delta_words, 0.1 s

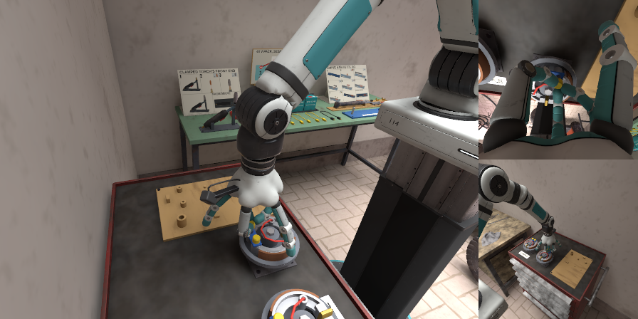R 45 393 377, 0 100 2, 37 -2 93, 10, tips 0 -13 132, 90 -29 145, 7 11 132, -8 10 132, -90 -29 145. Base. Camera 476, 3 52 85, 100 -5 0

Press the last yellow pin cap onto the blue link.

R down 4 away 1 tipaway 0 close 10t500513489i499500500m494490492r507490491l501500500 B500500500
